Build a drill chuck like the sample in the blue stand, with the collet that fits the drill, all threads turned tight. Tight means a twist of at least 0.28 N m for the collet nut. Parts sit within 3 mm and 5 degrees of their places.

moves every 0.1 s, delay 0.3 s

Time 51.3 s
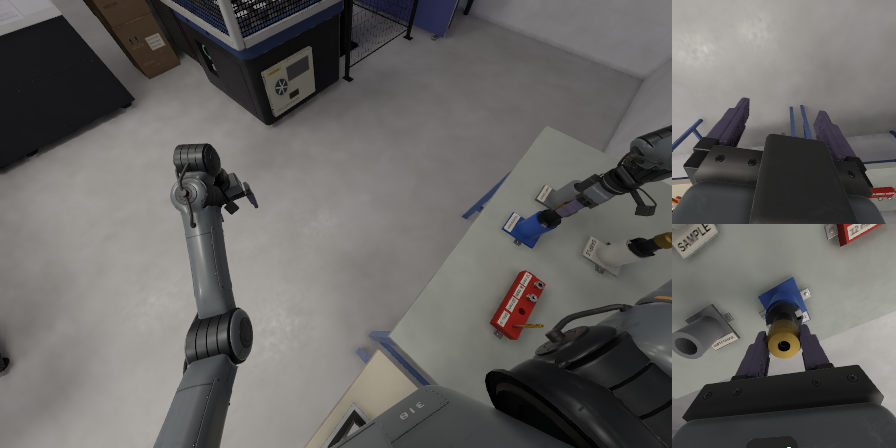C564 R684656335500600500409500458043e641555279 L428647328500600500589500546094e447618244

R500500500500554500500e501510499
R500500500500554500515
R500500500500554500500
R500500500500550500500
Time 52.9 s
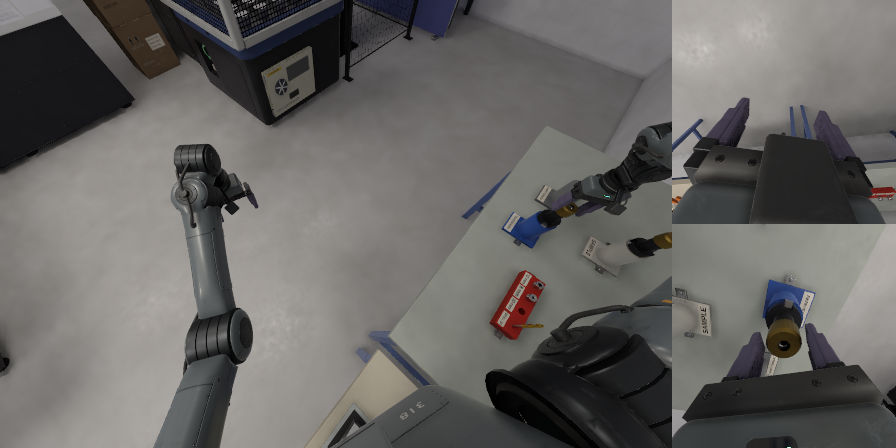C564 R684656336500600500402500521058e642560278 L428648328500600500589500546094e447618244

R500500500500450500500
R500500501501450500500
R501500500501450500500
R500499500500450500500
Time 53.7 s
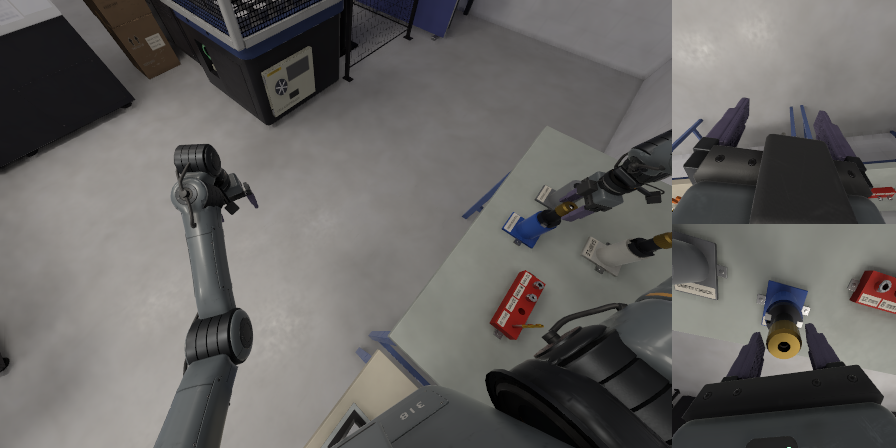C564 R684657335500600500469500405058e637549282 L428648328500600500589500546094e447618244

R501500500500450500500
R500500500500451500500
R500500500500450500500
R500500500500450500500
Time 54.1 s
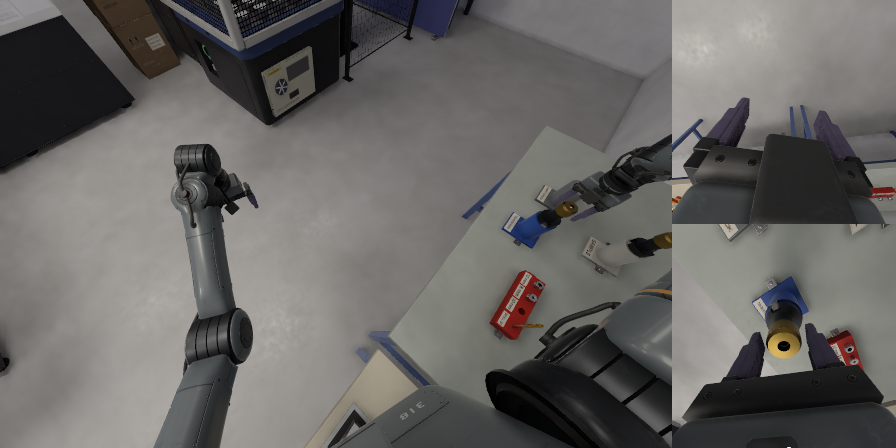C564 R684656336500600500554500416058e634546285 L428648328500600500589500546094e447618244

R500500500501450500500
R500500500501450500460
R500500500500450500460e491505511
R500500501500454500460
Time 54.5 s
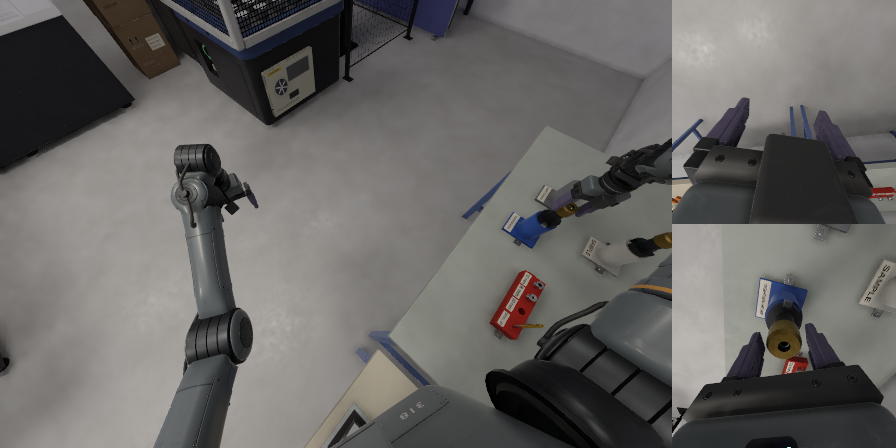C564 R684656336500600500597500477058e630545289 L428648328500600500589500546094e447618244

R500500500500472500500
R501500500500491500500
R500500500500499500460
R500500500500500500490
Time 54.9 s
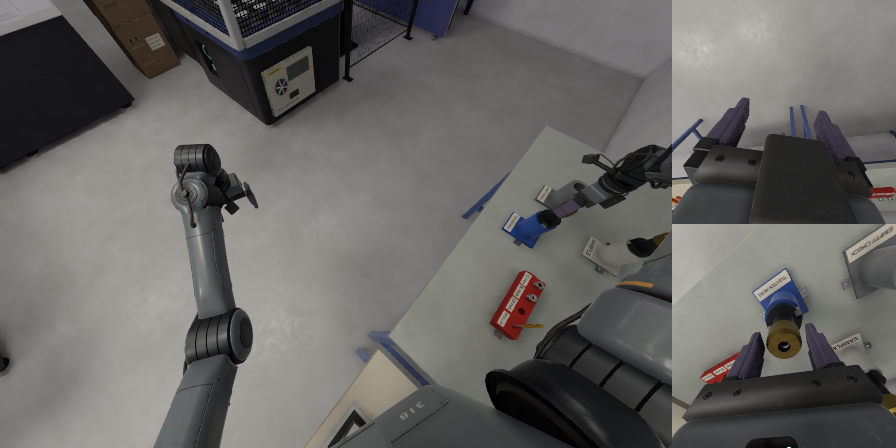C564 R684657336500600500586500550057e627547293 L428648328500600500589500546094e447618244

R500500500500501500490
R500500500500501500490
hold
hold
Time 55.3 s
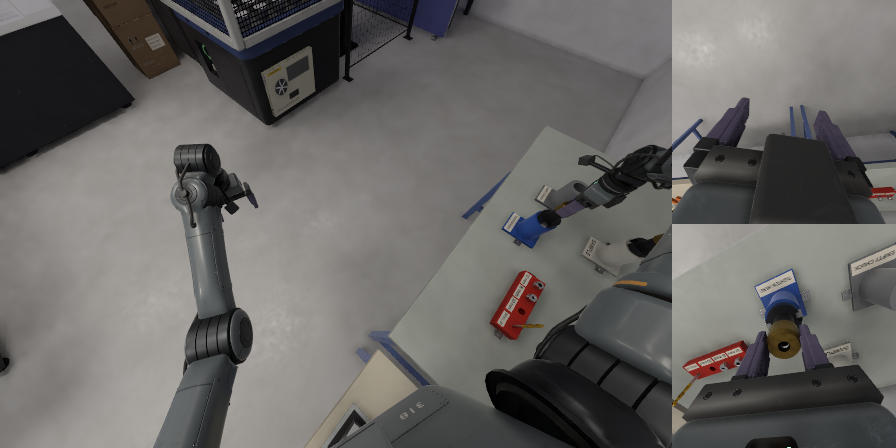C564 R684657335500600500582500558043e627547294 L428648328500600500589500546094e447618244

R500500500500522500500
R500500500500545500500
R500500500500552500500
R500500500500552500500
R500500500500552500500
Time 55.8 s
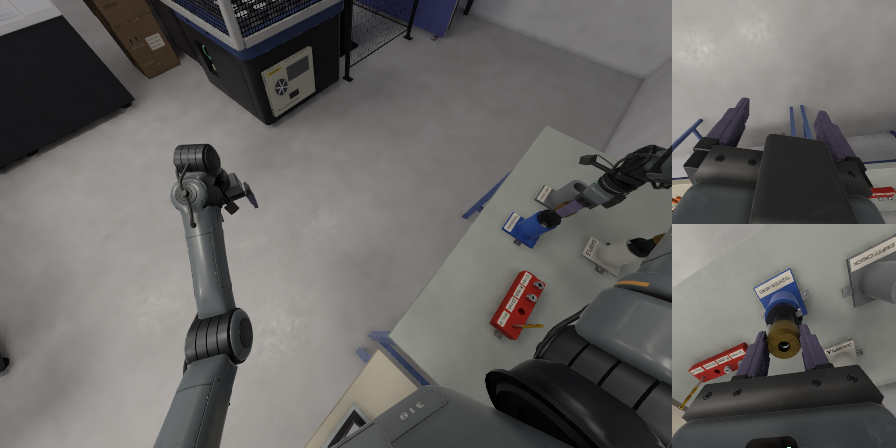C564 R684657335500600500585500553043e627547293 L428648328500600500589500546094e447618244

R500500500500552500500
R500500500500552500500
R500500500501552500500
R500500500501552500500
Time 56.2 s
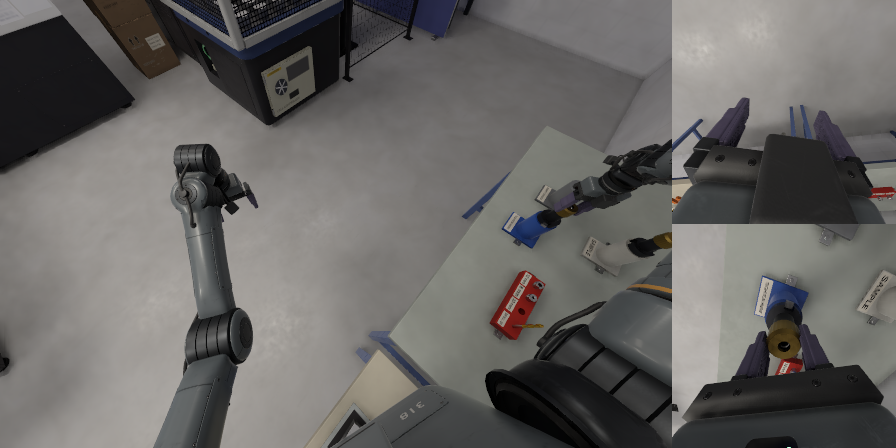C564 R684657335500600500597500476043e631545289 L428648328500600500589500546094e447618244

R500500500500552500500
R500500500500552500500e506506495
R500500500500552500500
R500500501500552500500
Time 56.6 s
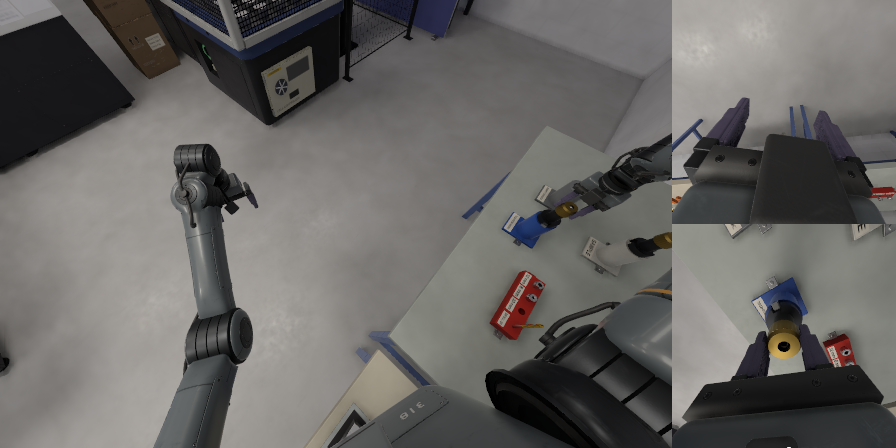C564 R684657335500600500541500409043e635546284 L428648328500600500589500546094e447618244

R500500501500552500500
R500500501501552500500
R500500501501552500500
R500500501500552500500
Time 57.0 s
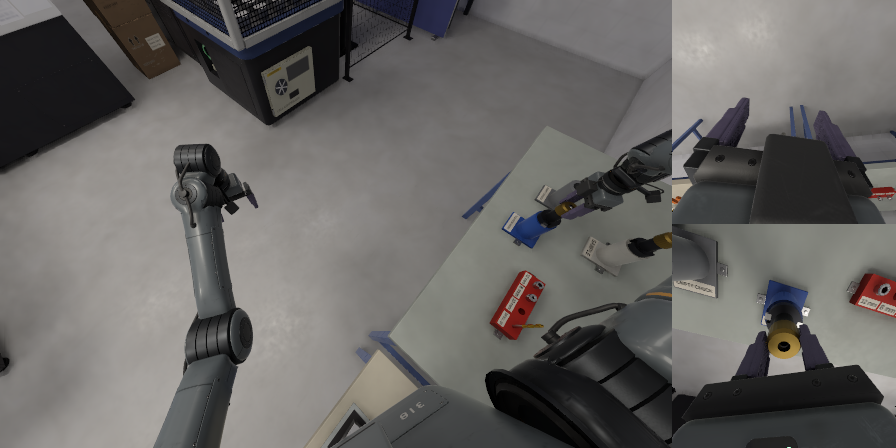C564 R684657335500600500462500407043e638550282 L428648328500600500589500546094e447618244

R500500501500552500500
R500500501501552500500
R500500501501552500500e503513496
R501500501500552500500
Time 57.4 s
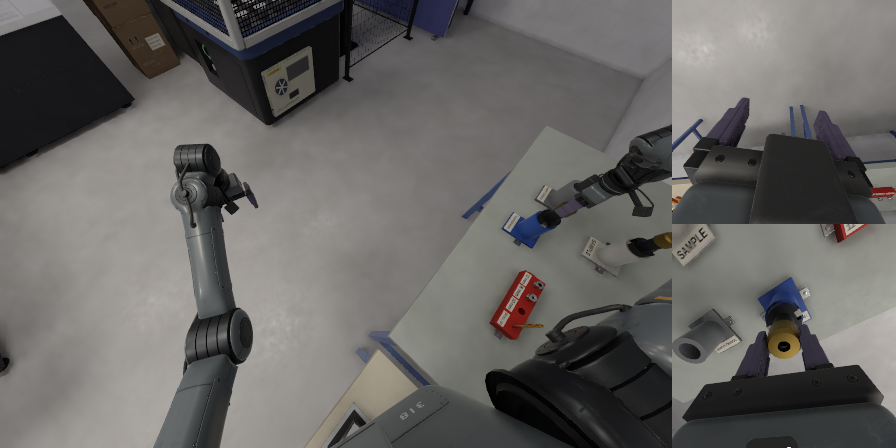C564 R684657335500600500411500454043e641556279 L428647328500600500589500546094e447618244

R501500501500552500515
R501500501500552500500e501511500
R500500501500549500500 Le500499500
R501500501500530500500
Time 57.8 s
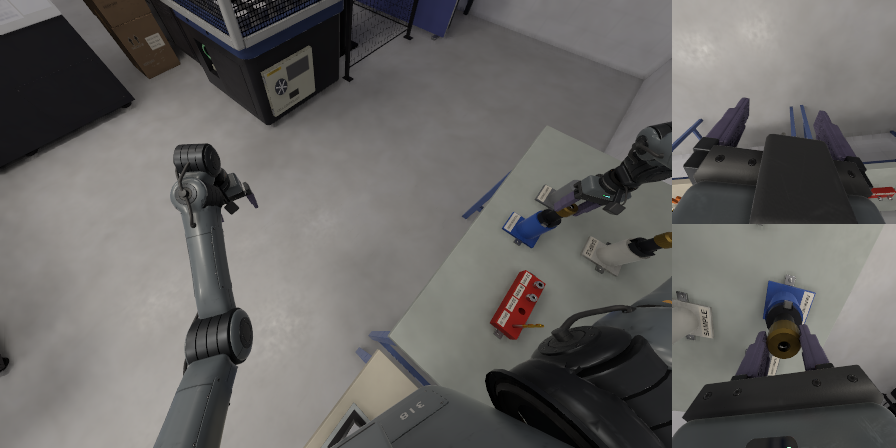C564 R684656335500600500409500542043e642562278 L428647328500600500589500546094e447618244

hold
R500501499500501500500
hold
hold
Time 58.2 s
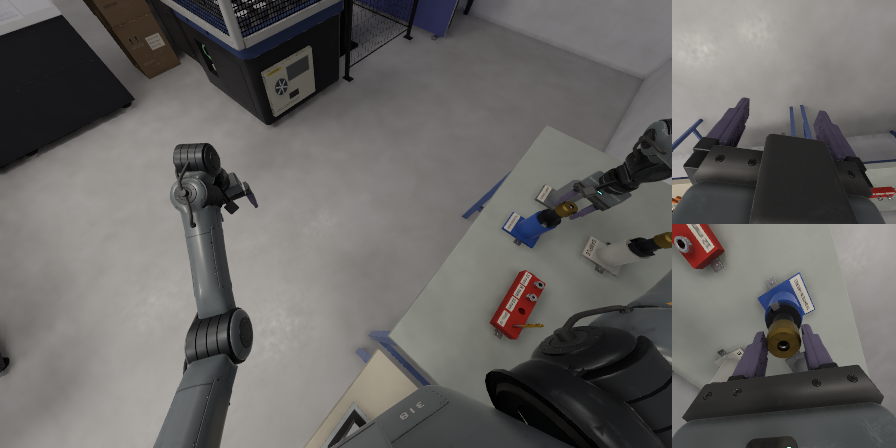C564 R684656336499600500452500588048e642566278 L428647328500600500589500546094e448618244

hold
R500486500500491499500e501484496
R499472499500480499482e502468493
R498466496500469500500e502459488
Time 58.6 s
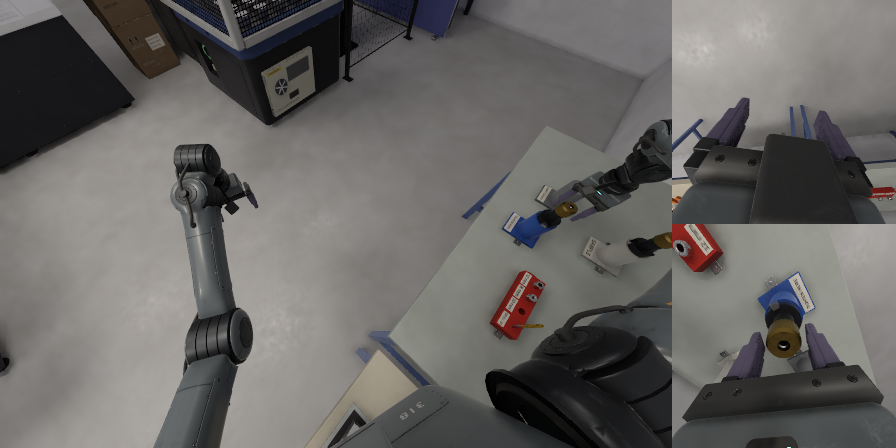C564 R684657336499600500455500589058e642566278 L428647328500600500589500546094e447618244

R494469488500460500500
R488477477500456500500
R482487465499456501500
R477497455499460501500
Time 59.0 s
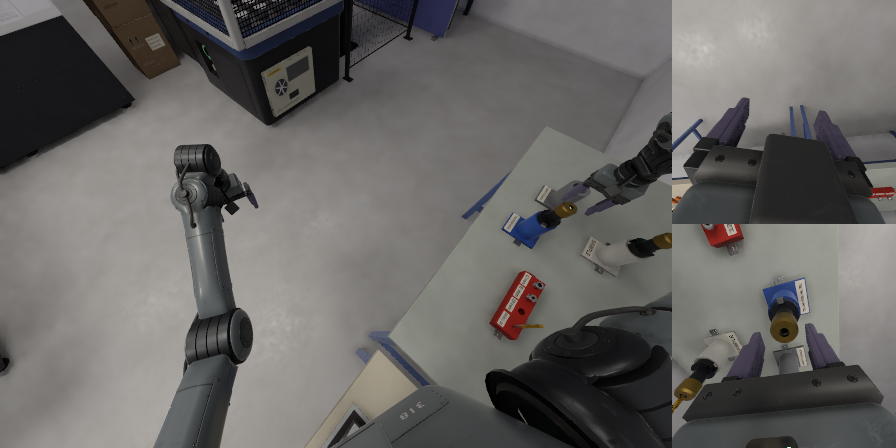C564 R684647335500600500432500574058e643554276 L429648330500600500589500545094e447618246

R474504450500463500500
R473510449500467500500
R473514450500469501500
R474515450499468501500
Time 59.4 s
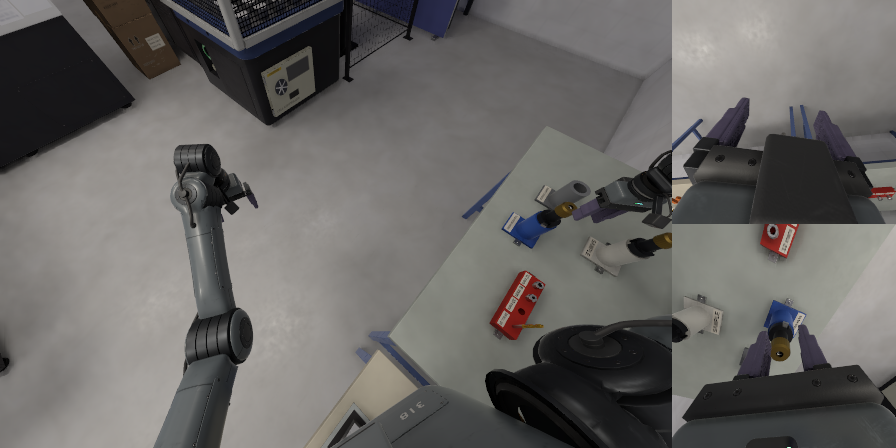C564 R675641318501600500400501509040e644536260 L428648328500600500589500546094e447618244

R474515450499466501500
R474515451500464500500
R474515451500464500500
R474515451500464501500
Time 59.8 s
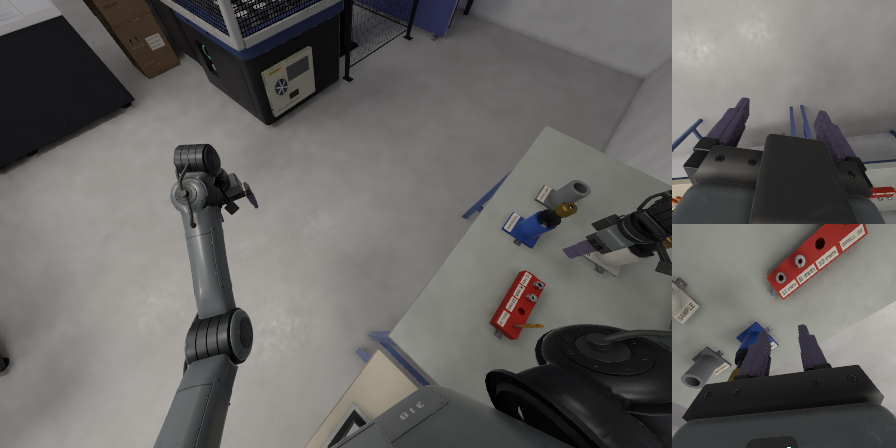C564 R663647295500600500409500459040e643525246 L428648328500600500589500546094e448618244

R475516452500464501500
R475515452500464500500
R475514453500466500500
R480512462500472500500
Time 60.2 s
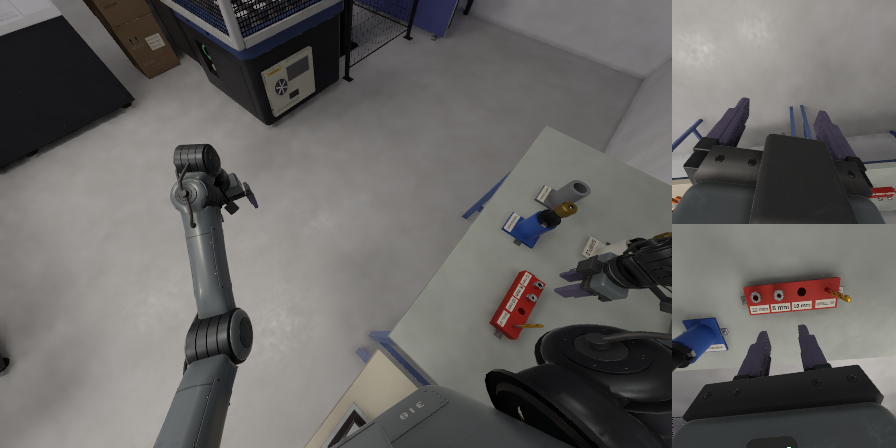C564 R652654273500600500445500417040e639518239 L428648328500600500589500546094e447618244

R486509473500479500500
R493505486500489500500
R498503496
R500502500
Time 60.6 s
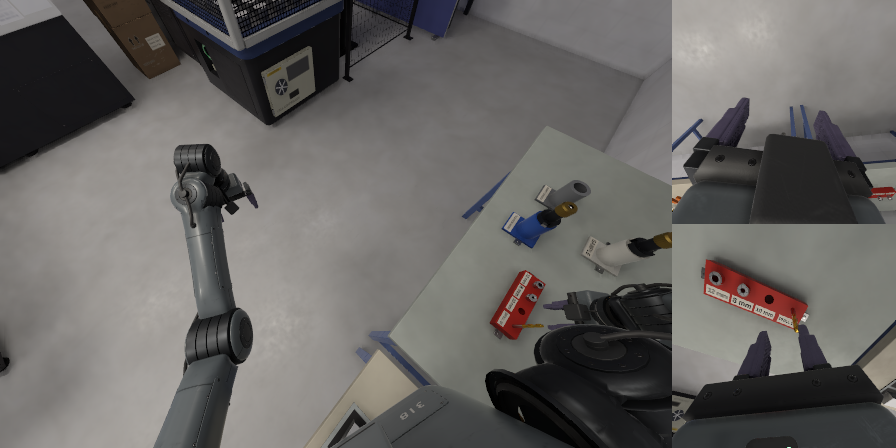C564 R642660255500600500488500401040e638516237 L428648328500600500589500546094e448618244

hold
R500500500
hold
R500502500
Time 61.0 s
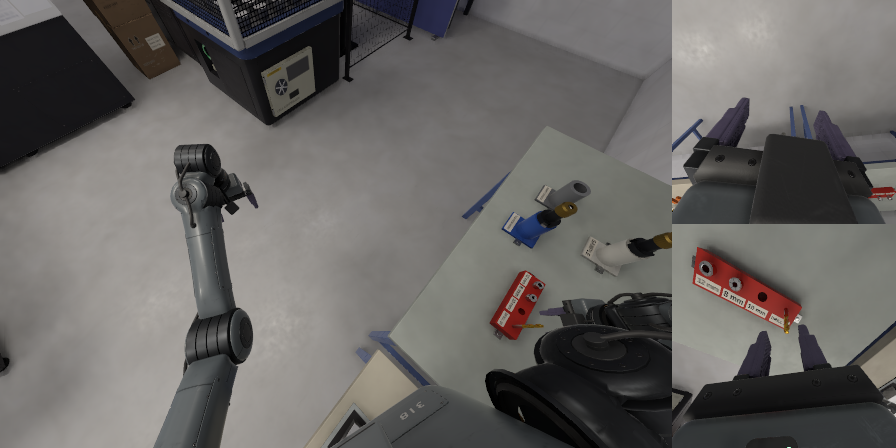C564 R641661252500600500494500400040e639517237 L428648328500600500589500546094e447618244

R499512498
R499524497
R499532497
R500534499499500500460
R500528500
R500520500
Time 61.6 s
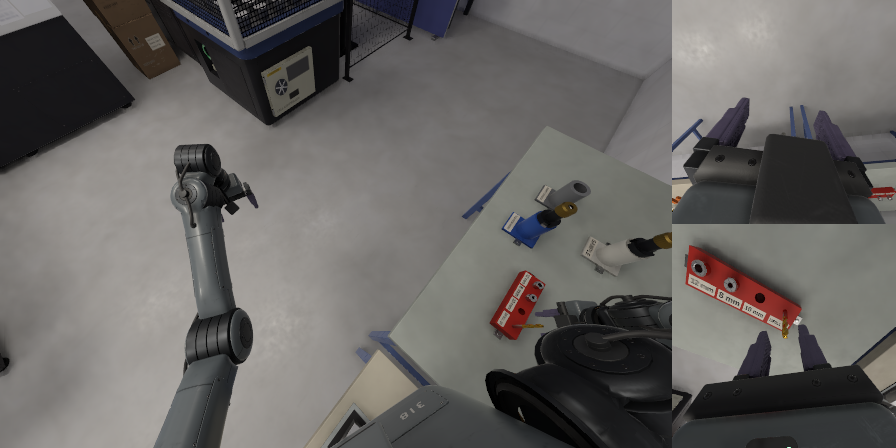C564 R641666252500600500494500400040e642522239 L428648328500600500589500546094e447618244

R500510500
hold
hold
hold
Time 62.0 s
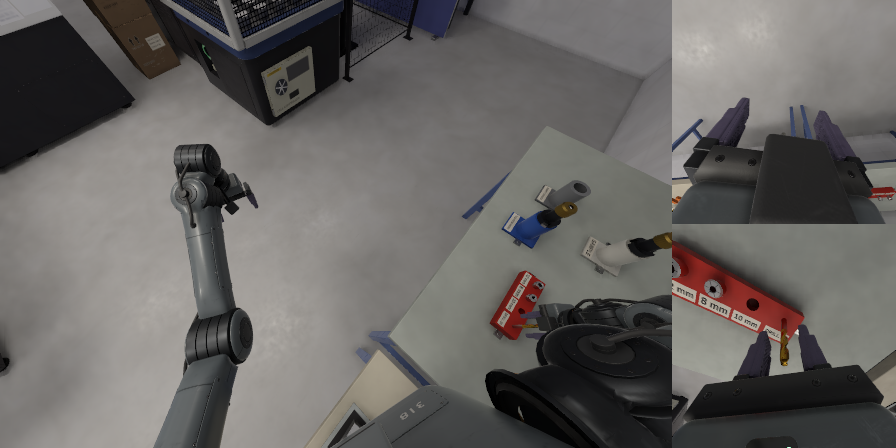C564 R641679251500600500494500400034e647534246 L428648328500600500589500546094e447618244

hold
R500485500500488500500
R501470500500475500500
R504462503500465500500
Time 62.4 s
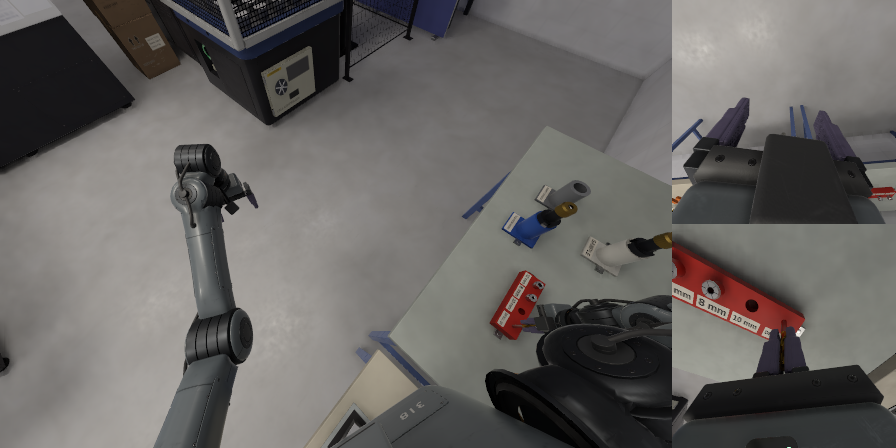C564 R641680251500600500494500400009e648535246 L428648328500600500589500546094e447618244

R508459508500457500500e477461493
R514460513500454501500
R520463518500454501500
R527466526500453500500
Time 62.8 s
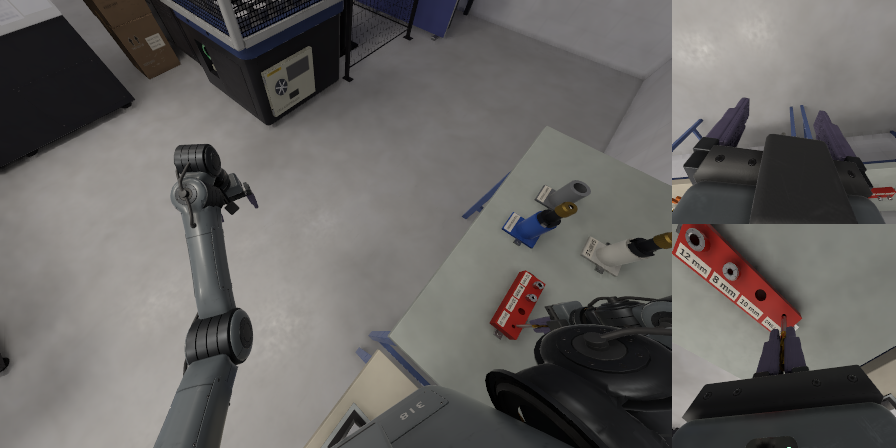C564 R641671251500600499520499402009e642524244 L428648328500600500589500546094e447618244

R531470532500454500500
R533474538500456501500
R534477542500458501500
R533480545501459500500
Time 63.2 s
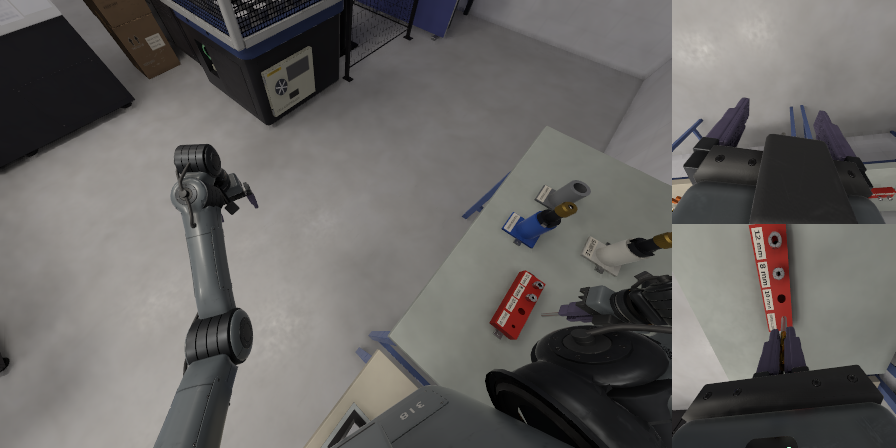C564 R648653258500600499579500438009e632510245 L428648328500600500589500546094e447618244

R531483547501458500500
R528484549500457500500
R526484551500457500500
R523485553501461500500
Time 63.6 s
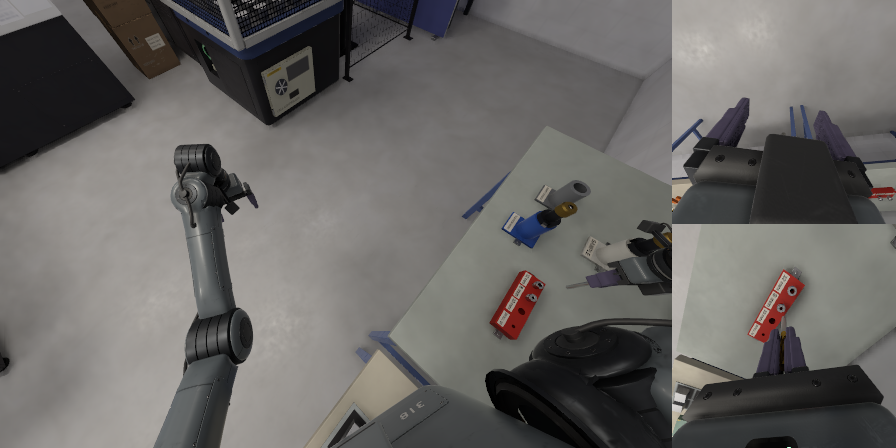C564 R665641278500600499600500509009e627508254 L428648328500600500589500546094e447618244

R521486553501466500500
R517487555501467500500
R514488556501465499500
R511492552500461499500
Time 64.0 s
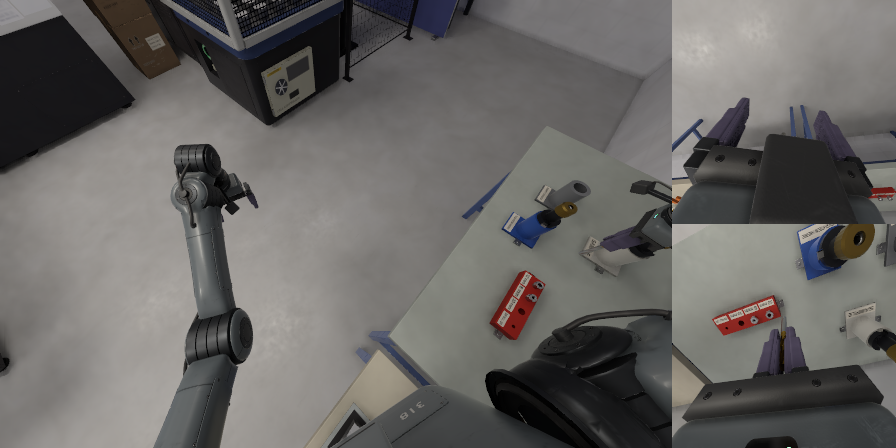C564 R676634301499600499574501567009e626512267 L428648328500600500589500546094e447618244

R508497546500457500500
R505503533501456500500
R503507520501459500500
R501507509501475500500
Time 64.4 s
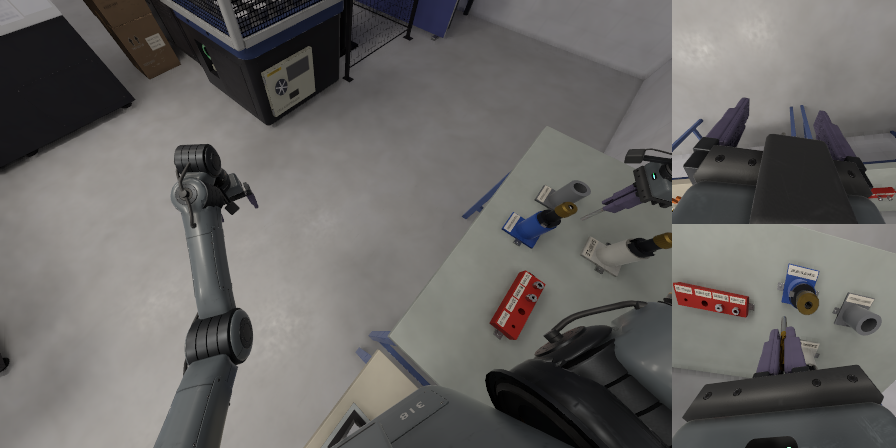C564 R682629325500600499527501596009e624521280 L428648328500600500589500546094e447618244

R500504502500492500500
R500502500500499500500
hold
hold
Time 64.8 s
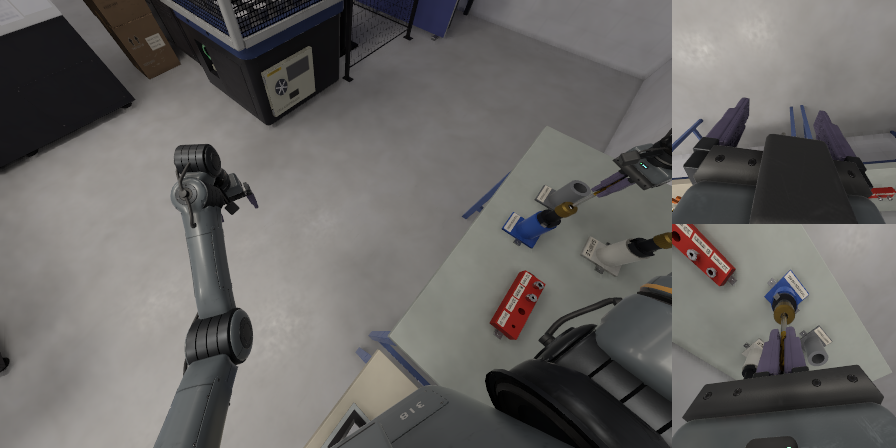C564 R684631335500600499474501596009e624529288 L428648328500600500589500546094e447618244

R501503499
R501506499
R500507500
R500507500
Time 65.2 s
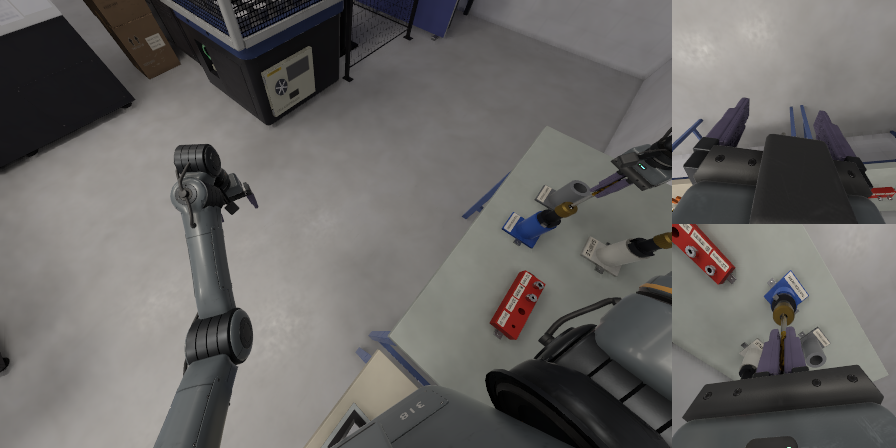C564 R684632336500600500471500596009e624530288 L428648328500600500589500546094e447618244

R500508500
R500507500
R500504500
hold
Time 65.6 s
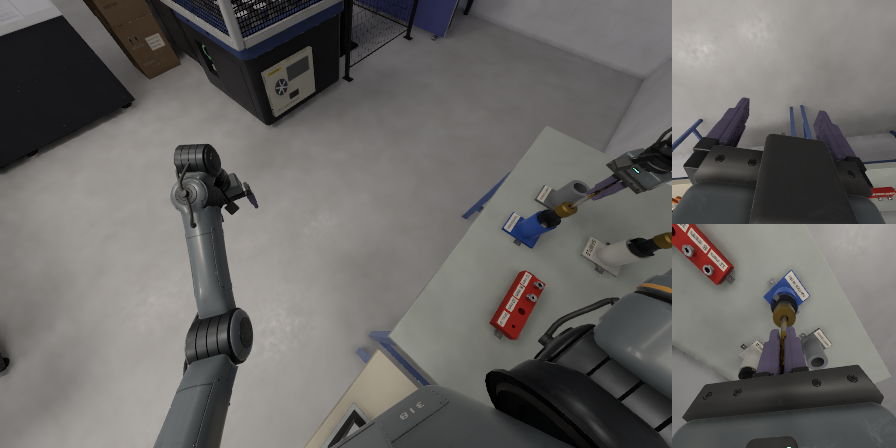C564 R684635335500600500471500596009e625532288 L428648328500600500589500546094e448618244

hold
R500510500
R500520500501500500500
R500522500
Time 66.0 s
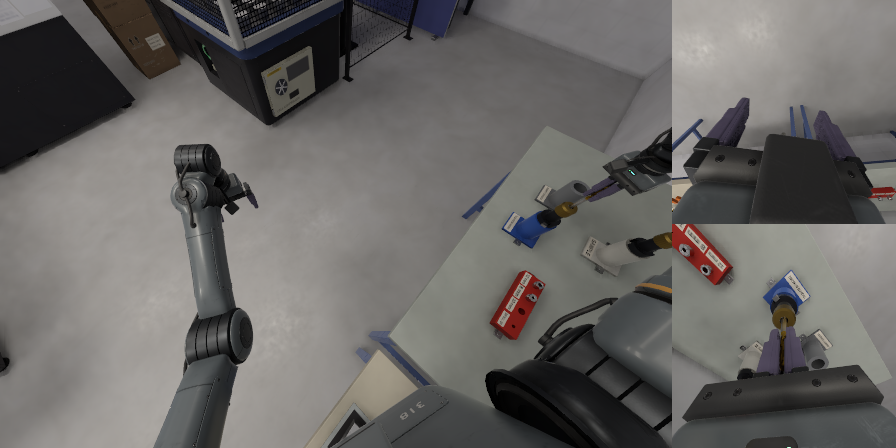C564 R684637335500600500471500596009e625533289 L428648328500600500589500546094e448618244

R500520500500500500540
R500516500500500500540
R500510500501500500540
R500505501500500500540
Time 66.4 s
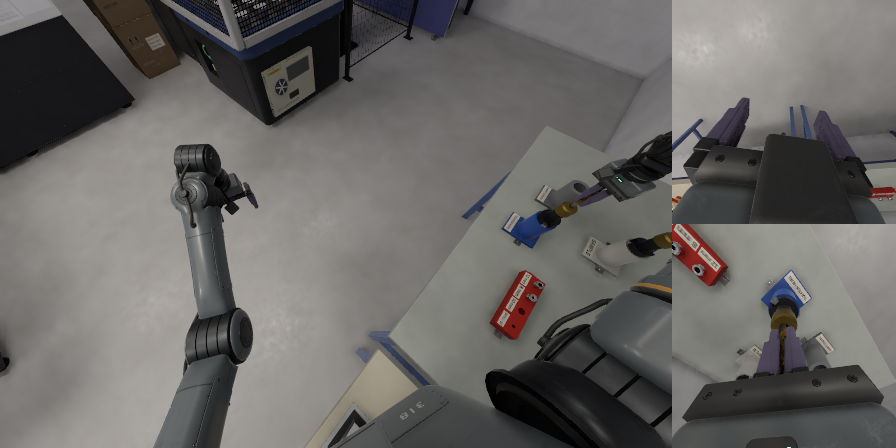C564 R684645335500600500471500596009e626537290 L428648328500600500589500546094e448618244

R500501501500500500540
R500501500500500500540
R500500499500500500528
hold
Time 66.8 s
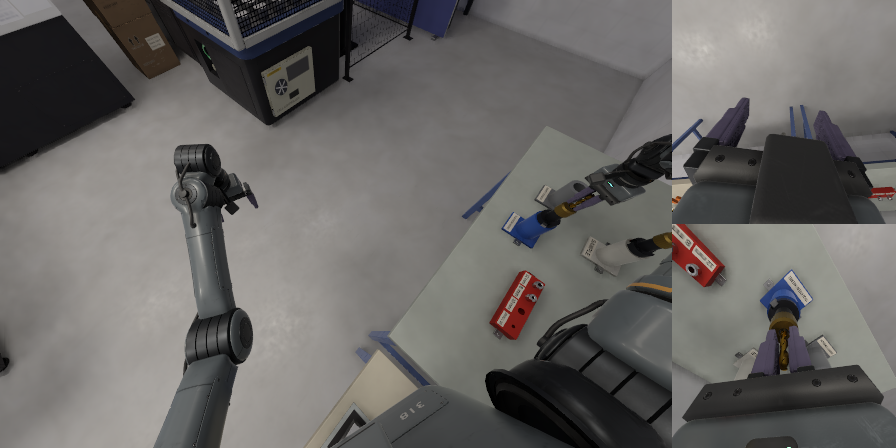C564 R684649336500600500471500596024e627540290 L428648328500600500589500546094e447618244

hold
hold
hold
R500506501
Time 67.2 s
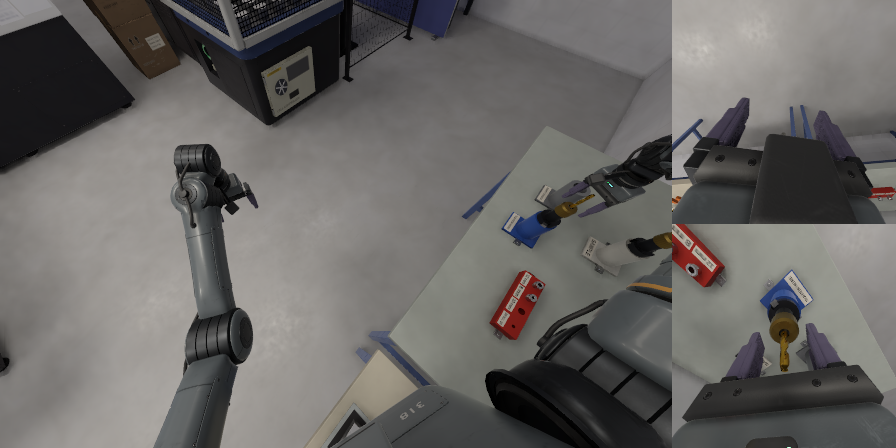C564 R684649335500600500471500596059e627540290 L428648328500600500589500546094e447618244

R500511500
R500512499
R500509500
R500505500
hold
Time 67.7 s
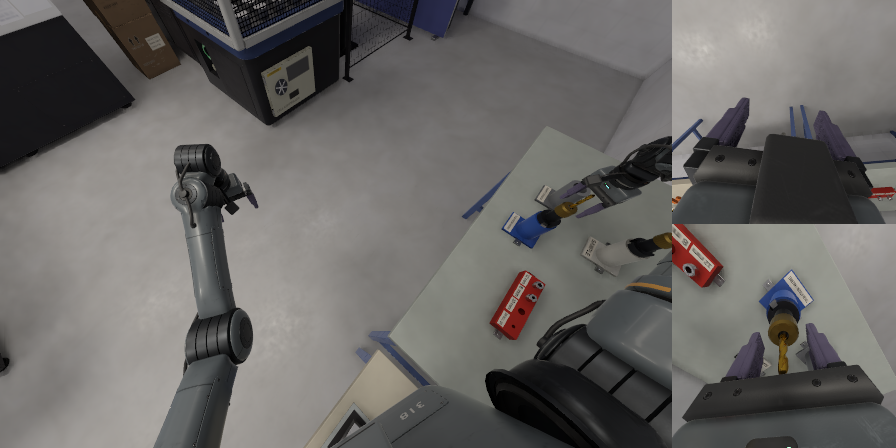C564 R684651336500600500471500596059e628542290 L428648328500600500589500546094e447618244

hold
R500500500500500500460
R500500500500500500460
R500500500500500500460
hold
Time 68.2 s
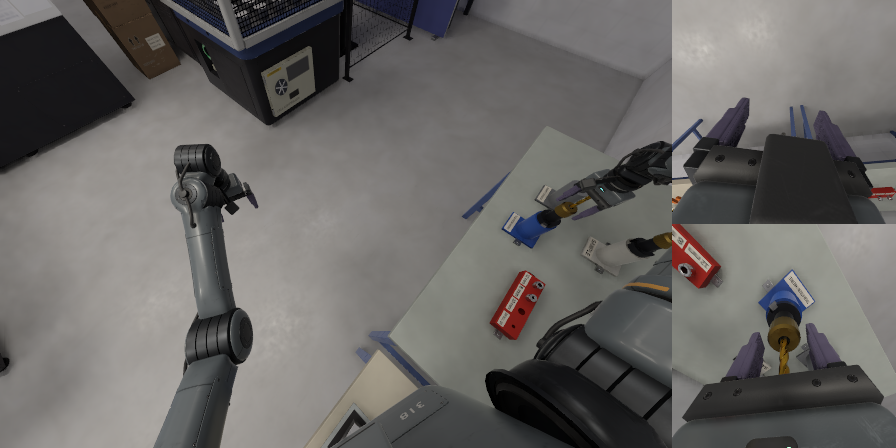C564 R684654335500600500471500596059e628544291 L428648328500600500589500546094e447618244

hold
R500500500500500500460
R500500500500500500490
R500500500500500500490
R500500500500500500490
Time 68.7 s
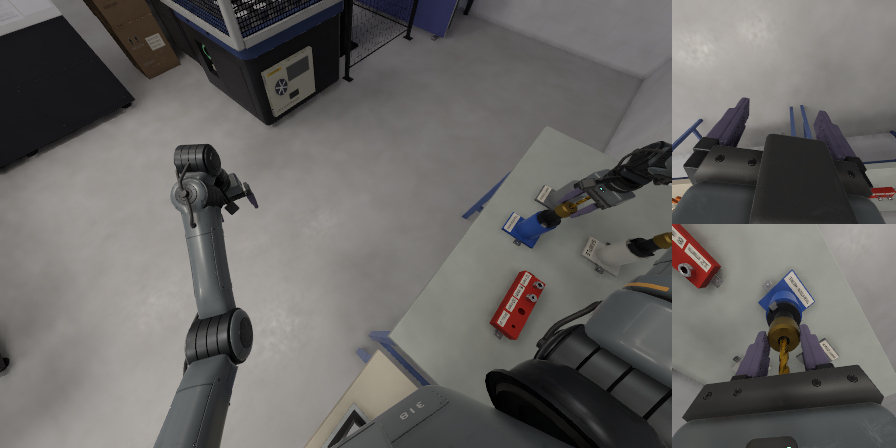C564 R684654335500600500471500596043e628544291 L428648328500600500589500546094e447618244

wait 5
R500500500500521500500
R500500500500543500500
R500500501500550500500
R500500500500549500500
R500500500500549500500
R500500500500550500500
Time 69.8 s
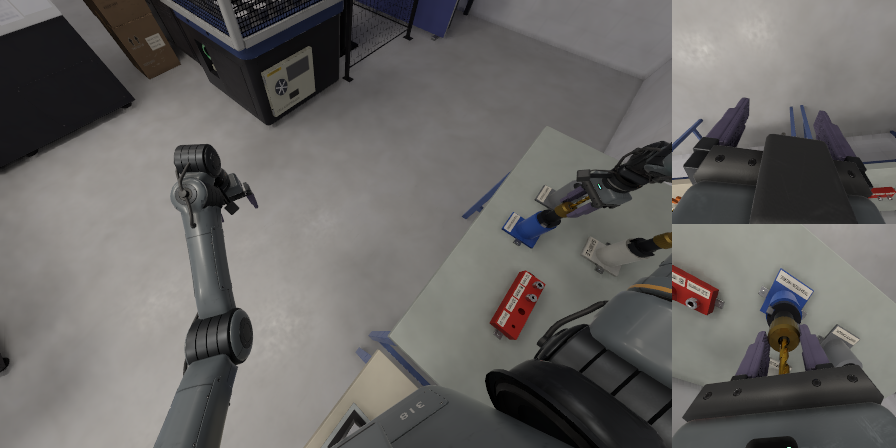C564 R684654335500600500503500600043e630543289 L428648328500600500589500546094e448618244

R500500500500550500500
R500500500501549500500
R500499500501549500500
R500499500500549500500
